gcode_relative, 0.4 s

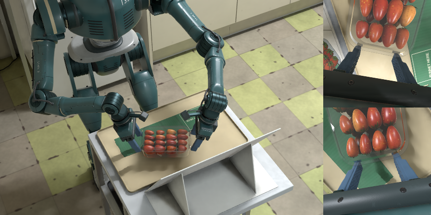R 508 -53 841, 14 31 -94, 92 -40 0, 65. L 588 133 847, -14 -31 -94, -92 39 1, 65. Base. Camera 1726 -386 2326, -65 23 -72, 37 93 -4

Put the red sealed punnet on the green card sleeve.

T1 G91 G1 X-50.7 Y58.5 Z1.0 A0.0 B-0.1 C-14.6 S64.2
T2 G91 G1 X-8.7 Y32.5 Z0.5 A-0.2 B0.2 C-14.2 S64.4
